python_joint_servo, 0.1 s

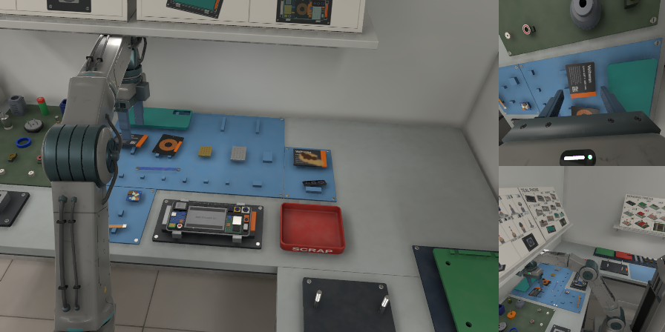R joints 5 28 1 61 0 101 -80, 578 -41 45, -18 3 -98, 95 -25 -19, 71. Torso joints 159. Base. Camera -253 -221 666, 73 -9 -67, -10 -99 3
arm.servo_j([0.093, 0.489, 0.015, 1.072, 0.006, 1.768, -1.395])
arm.gripper.move(0.071)
torso.move(0.159)
base.move(0.000, 0.000, 0.000)

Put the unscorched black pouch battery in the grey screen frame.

arm.servo_j([0.093, 0.491, 0.015, 1.067, 0.008, 1.769, -1.394])
